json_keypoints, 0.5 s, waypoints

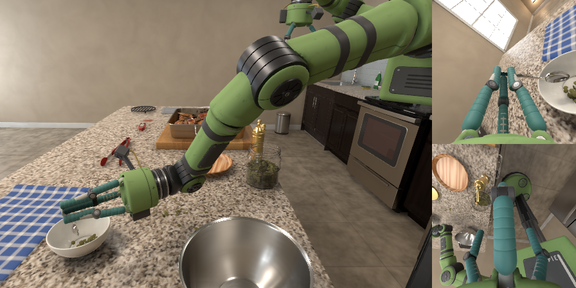R 413 1 404, 0 0 -100, 0 -100 0, 102. L 432 726 145, 23 97 -2, 88 -22 -41, 15. Camera 17 795 403, 65 -67 -36, -72 -69 1
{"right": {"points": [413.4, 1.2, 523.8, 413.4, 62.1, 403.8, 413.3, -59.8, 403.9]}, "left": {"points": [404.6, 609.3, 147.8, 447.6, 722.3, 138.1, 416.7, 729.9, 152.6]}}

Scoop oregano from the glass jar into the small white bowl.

{"right": {"points": [413.3, 1.2, 523.9, 413.3, 62.2, 403.8, 413.2, -59.8, 403.9]}, "left": {"points": [411.1, 589.2, 170.9, 432.5, 706.5, 154.1, 414.0, 709.2, 161.5]}}
